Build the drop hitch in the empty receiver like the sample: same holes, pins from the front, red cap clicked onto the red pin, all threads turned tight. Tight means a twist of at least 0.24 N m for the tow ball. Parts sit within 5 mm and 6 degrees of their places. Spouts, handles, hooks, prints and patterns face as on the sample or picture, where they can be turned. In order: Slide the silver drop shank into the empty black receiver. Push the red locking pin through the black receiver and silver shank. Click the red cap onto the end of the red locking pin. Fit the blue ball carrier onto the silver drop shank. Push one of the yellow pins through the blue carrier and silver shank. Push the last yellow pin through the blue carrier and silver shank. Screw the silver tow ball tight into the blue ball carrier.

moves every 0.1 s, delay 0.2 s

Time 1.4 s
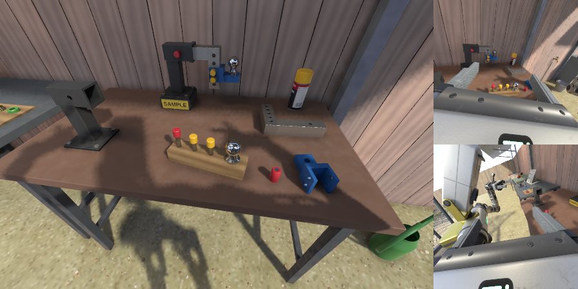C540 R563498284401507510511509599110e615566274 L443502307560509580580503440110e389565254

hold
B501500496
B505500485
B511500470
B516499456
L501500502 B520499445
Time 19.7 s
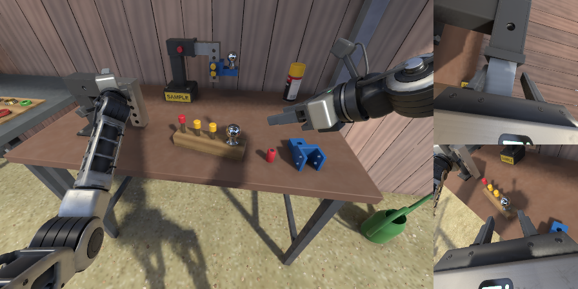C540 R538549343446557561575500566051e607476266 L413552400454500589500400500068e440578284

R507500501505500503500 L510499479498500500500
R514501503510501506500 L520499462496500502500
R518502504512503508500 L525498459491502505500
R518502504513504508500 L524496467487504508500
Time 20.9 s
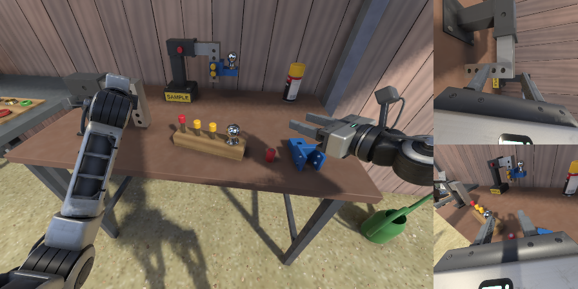C540 R555556349450520584586500551051e632521256 L433550377462525589528411537067e436584277

R507523501493513502500 L526503497486506511500
R503523500491512500500 L527504499487506512500
R498523499490511498500 L528506501488506513500
R495522498489509497500 L529508503488506513500e513491511
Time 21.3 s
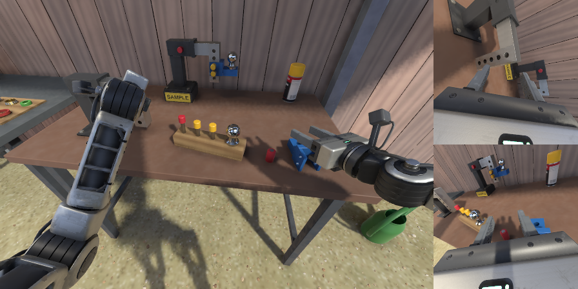C540 R559566350466522592594507533051e632534256 L443551374464537586546427551067e438581281

R491521496488508496500 L529509503488506513500e515491511
R488521495487507495500 L529509503489507513500
R484521494487504494500 L529510501489507513500
R482519493487502494500 L529511498488506514500
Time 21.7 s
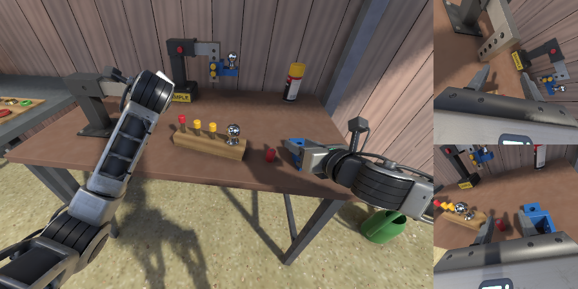C540 R557575349481538591598507518051e628550260 L456554375463545581563448557067e443576286

R484515494490501495500 L528510496489506514500
R487510495493500496500 L526510493489506513500
R493504497 L525511490488506513500
L524510488488506512500
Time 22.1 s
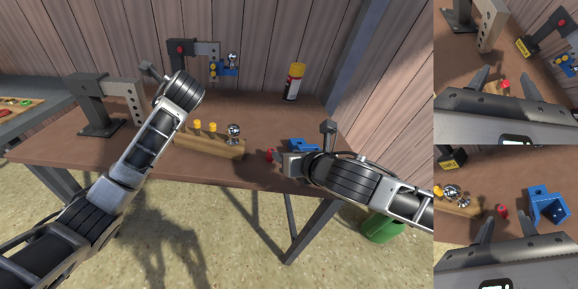C540 R550583346488555583599501513051e620563268 L468558375461551577577472558067e449572290

L519507489491504510500
R500500501 L513505492494503507500
L506503496496502503500
R500500500
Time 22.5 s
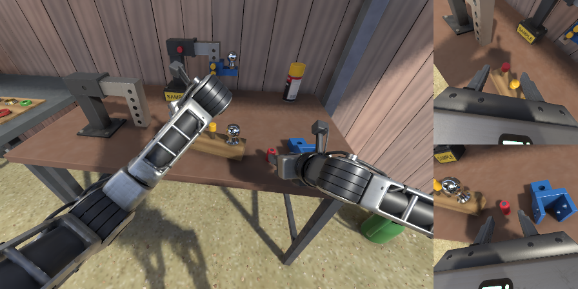C540 R548584345489557581599500513051e618564270 L478562370457556571584496554067e454569292

hold
hold
hold
hold
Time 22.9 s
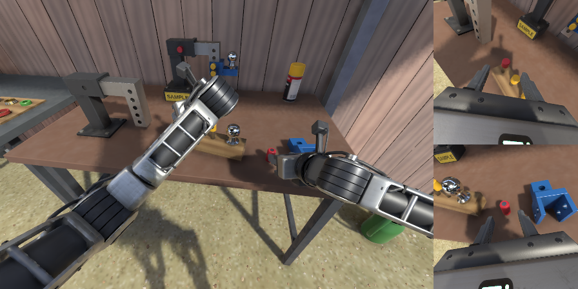C540 R548584345489557581599500513051e618564270 L480563369457557570585500553067e455568292

L500501500
R500500501 L500503501
L499504502
L499503501
R500501501 L500501500
hold
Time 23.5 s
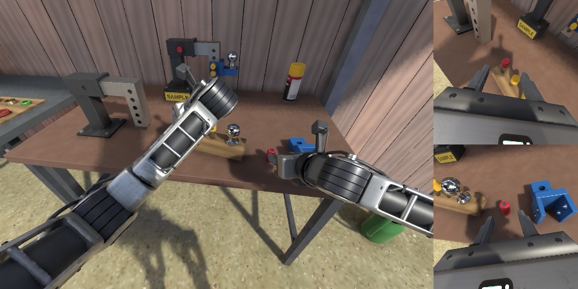C540 R548584346489557581599500513051e618564270 L480564370457557570585500553067e455569292

R500500500
R500500500 L500500501500500500478
R499507510 L495507509
R497515522 L489515518
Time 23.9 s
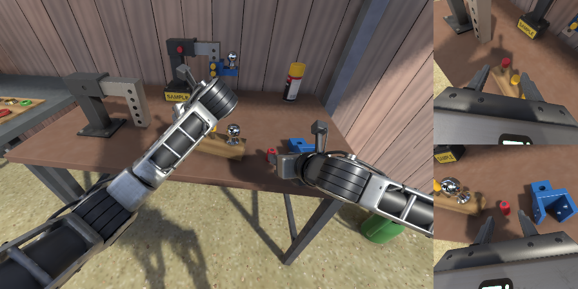C540 R548584346489557581599500513051e618565270 L480565369457557570585500553064e455569292

R495519527e485515508 L486520524
R496519526e485514507 L486519523
R498515521 L489515518
R498510515 L492511513
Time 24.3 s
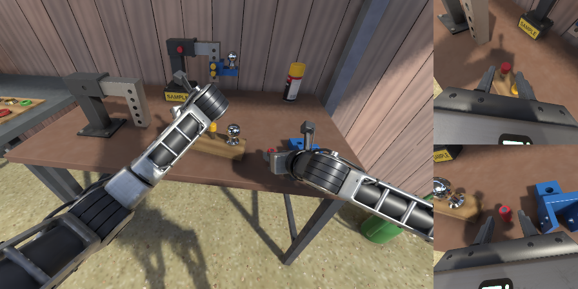C540 R547591355489557581599500513051e614569272 L475571377457558569585500553045e453569292

R499505508 L496505507
hold
hold
hold
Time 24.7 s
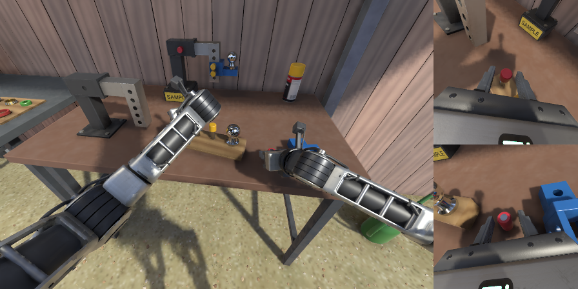C540 R546595360489557581599500513051e611572274 L472575382457558569585500553045e452569292

hold
R500500500500500500460 L500500500500500500460
R500500500500500500460 L500500500500500500460
R500500500500500500460 L500500500500500500461
R500500500500500500490
R500495500500500500490 L500495500
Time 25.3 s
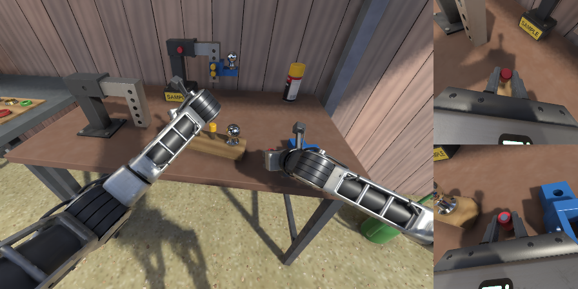C540 R546595360489557581599500513025e611572274 L472575382457557570585500553023e452569292

R500482500500500500490 L500482500
R501471503499500502500 L501470500
R502470508495500506500 L501466500
R504475514492500510500 L500471500
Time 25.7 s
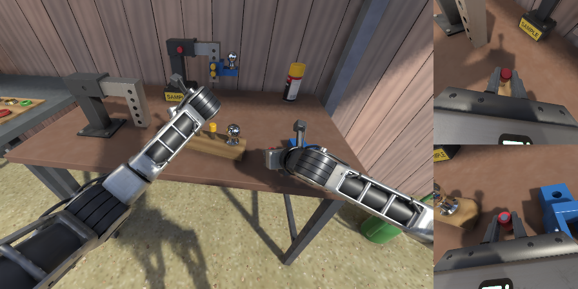C540 R546592360489557581599500513025e611571275 L472572382457557569585500553023e452567293

R505481518490500513500 L500484500
R505485519490500514500
R504485518489501514500
R504485518489501513500
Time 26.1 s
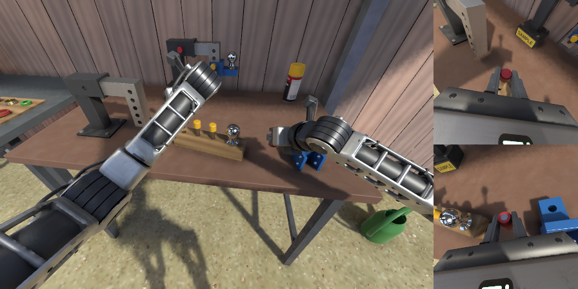C540 R547581366481564575598514512025e612565281 L472561382457558569585500553023e453562296

R505485517489500513500
R506485516488500513500
R505484516488501513500
R505484515488501513500
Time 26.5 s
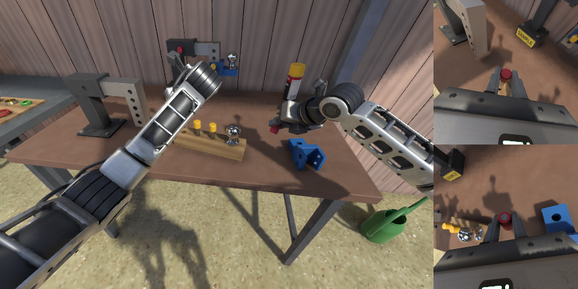C540 R549575374468571563593535507025e610561286 L472561382457558569585500553023e453562296

R505485513488501512500
R506485512487501512500
R505485511487501512500
R504486510487501511500
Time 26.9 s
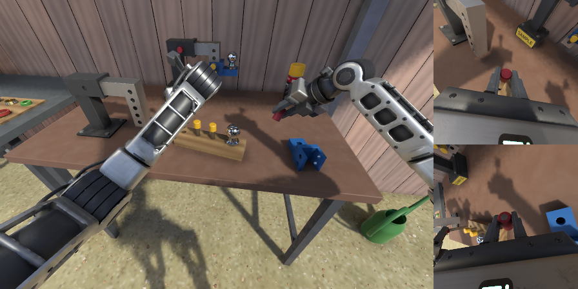C540 R552568380455574550585553498025e605557294 L472561382457558569585500553023e453562296

R504487508487501511500
R502487506486501511500
R501489503486502511500
R499491501489502509500
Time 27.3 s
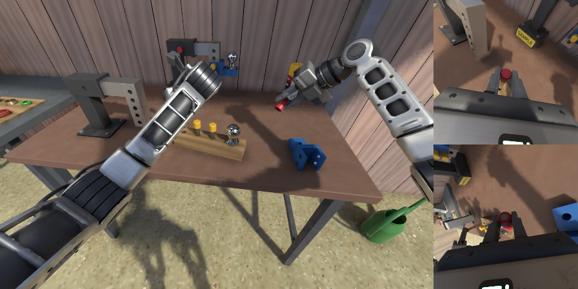C540 R554562385443574536575565485025e599552301 L472561382457558569585500553023e453562296

R500496500494501505500
R500498500
hold
hold
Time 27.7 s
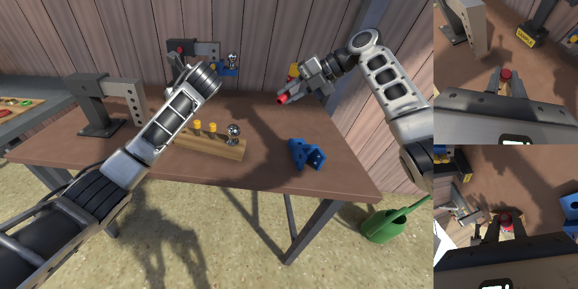C540 R553558385434571525566570473025e595547305 L472561382457558569585500553023e453562296

B500500503
B500500513
B500500529
R498500500 L498500500 B500500546
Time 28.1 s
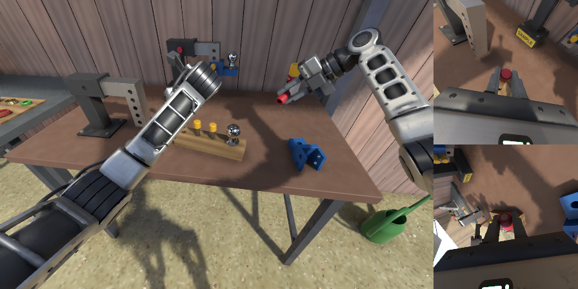C540 R553558385434571525566570473025e595547305 L472561382457558569585500553023e453562296

R498500500500499500500 L497500500 B500500559
R498500500 B500500566
L499499499 B500500567
B500500563
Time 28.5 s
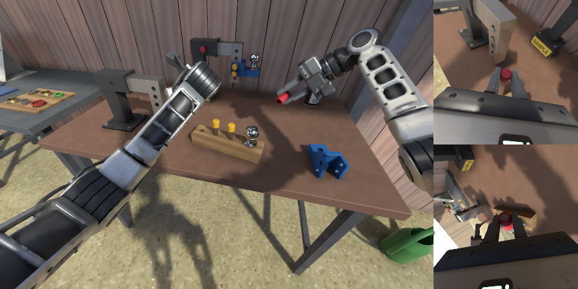C540 R553558385434571525566570473025e595547306 L472561382457558569585500553023e453562296

B500500554
B500500541
L502499500 B500500524
R502499500 B502500509
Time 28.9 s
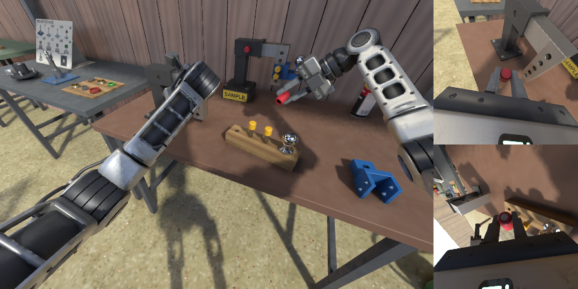C540 R553558385434571524566570473025e595547306 L472561382457558569585500553023e452562296

R503500499 L503499500 B510500507
R502500500 B522500515
B534501526
R498501502 L498502502 B545502535
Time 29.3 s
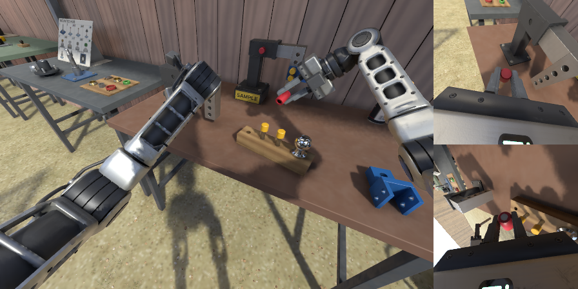C540 R553558386434571525566571473025e595547306 L472560382457557570585500553023e453562296

L498501501 B554502541
B560502545
R499500501 L499500500 B563502548
B564503549
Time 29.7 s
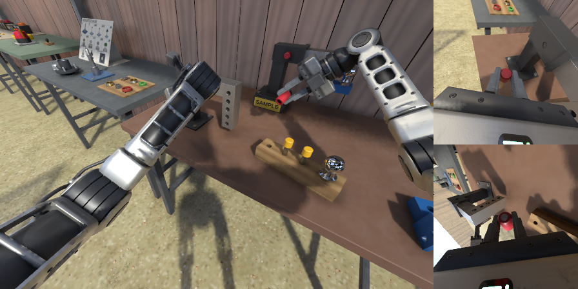C540 R553558386434571524566570473025e594547306 L472561382457557570585500553023e453562296

B561503547
B556503543
B548502537
R501499499 L501499499 B538501529
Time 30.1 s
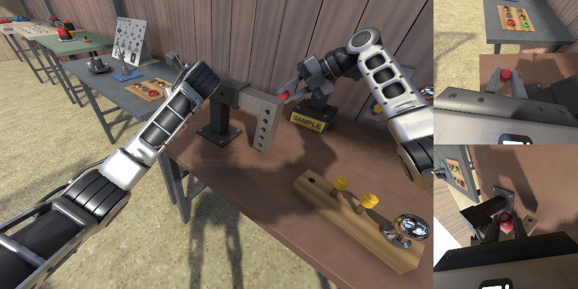C540 R553558386434571524566570473025e594547306 L472561382457558569585500553023e453562295

B527500521
B514500511
R502499498 L502498499
hold
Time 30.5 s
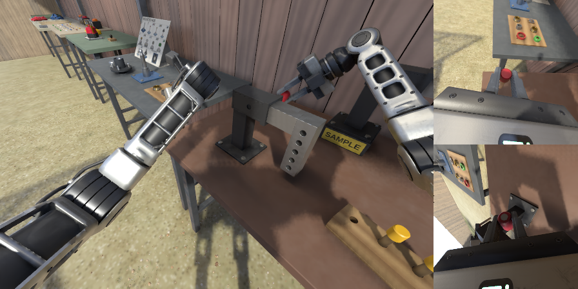C540 R553558386434571524566570473025e594547305 L472561382457558569585500553023e453562295

hold
hold
L499500500
hold
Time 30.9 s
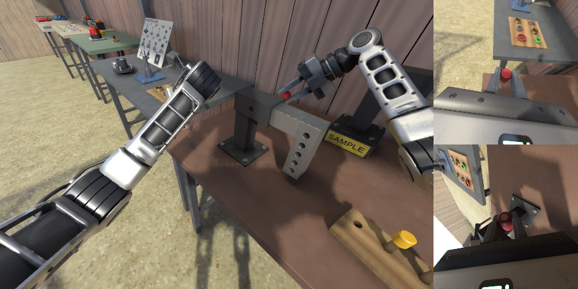C540 R554558386434571524566570473025e595547306 L472561382457557570585500553023e453562296

hold
hold
R497499498497500504500 L512497491505497496500
R494498497493500507500 L523494481511493492500
R493497496492500509500 L527493476514492490500
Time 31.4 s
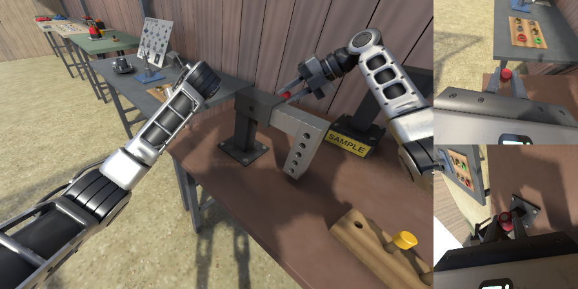C540 R554558385434571524566570473025e595547306 L472561382457558569585500553023e453562296

R492497496492501509500 L523495475513492490500
R492498496492501509500 L520497475513492490500
R492498497492500509500 L518497475514493491500
R492497497493500509500 L516498475514493491500
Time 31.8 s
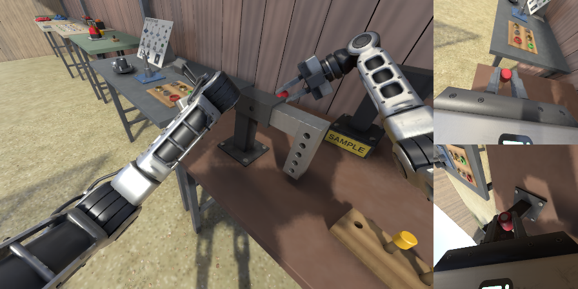C540 R551557384426565517557574465025e592547307 L482559373456550575578479559023e458567292

R493497496493500508500 L514499475514494491500
R495498497494501507500 L513499476514495491500
R496498498496500505500 L512499477515496490500
R498499499498500502500 L511499478515497489500
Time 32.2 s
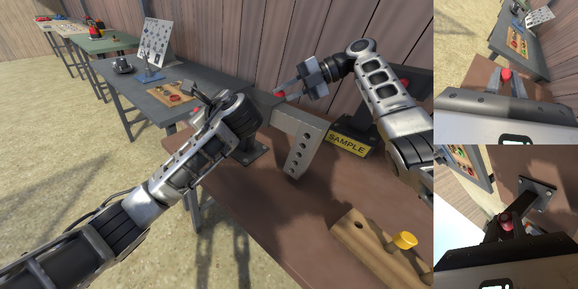C540 R548556382418557511547576456025e590547308 L489558362455540580567456560023e461574287

R499499500499500501500 L510499479514498489500
L510499481514499489500
L509499484514500489500
L508499486513501489500
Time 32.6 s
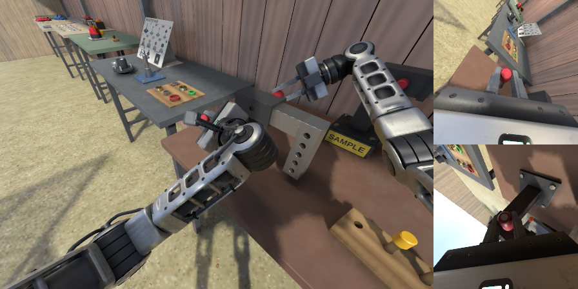C540 R546556382416553508543576452025e589547308 L494557352457529585556434551023e462580281

L508498488512502488500
L509498490512503487500
L508498492512504487500
L507498494511505487500
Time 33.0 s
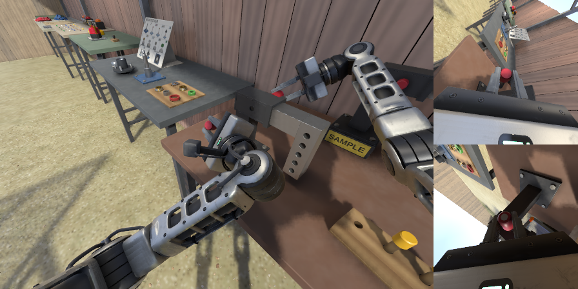C540 R546556382416553508543577452025e589547308 L498557346462518591543417535023e461585276

L507497496510506486500
L507497498509506486500
L507497500509507486500
L507496501508507485500
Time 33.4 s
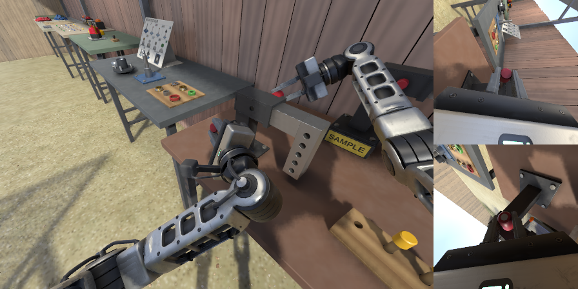C540 R546556382416553508543577452025e589547308 L502556343471509595527405517023e458588272

L506496502507507486500
L504497503505506489500
L503498502504505492500
hold
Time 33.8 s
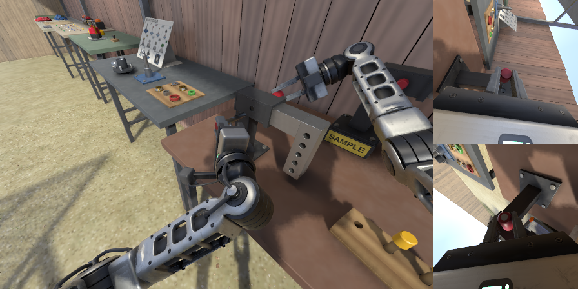C540 R546556382416553508543577452025e589547308 L505555344483503598507400504023e455590270

hold
hold
L504499504500500499500
L508499508
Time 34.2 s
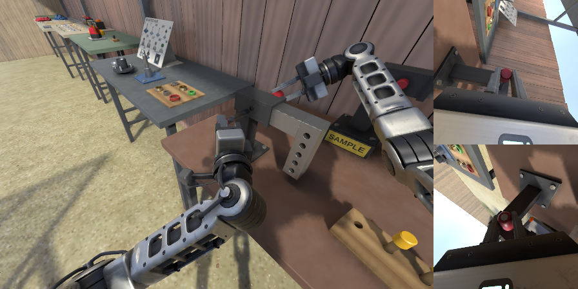C540 R546556382416553508543576452025e589547308 L505554344487500599500400500023e454591269

L509499508
L507500506
L506500505
L506500505501501500500
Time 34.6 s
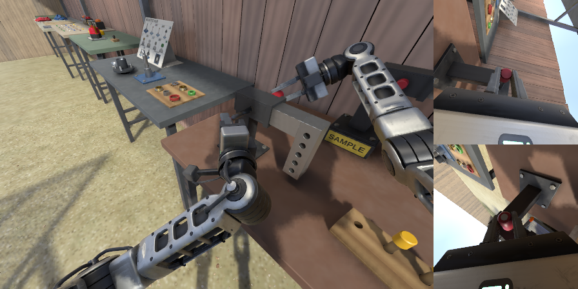C540 R546556382416553508543576452025e589547308 L508554347487500599500400500023e456590270

hold
hold
hold
R501500500 L511499509
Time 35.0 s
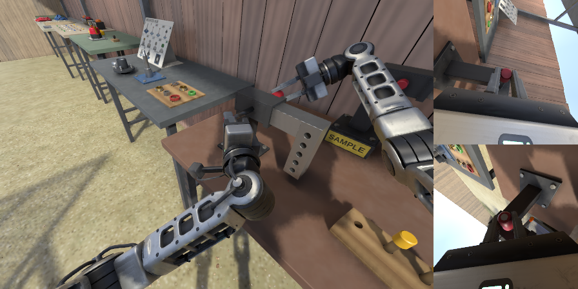C540 R546556382416553508543576452025e589547309 L510554348487500599500400500023e458589271

L520499517
L528500523
R504504503 L535500528
R504503502 L537500528
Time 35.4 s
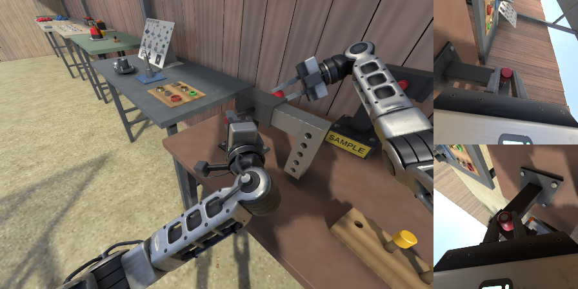C539 R547555382416553509544577453025e590547309 L512554351483500599500400500023e461588273

L534500525
L502501502500500500500
hold
R501501501
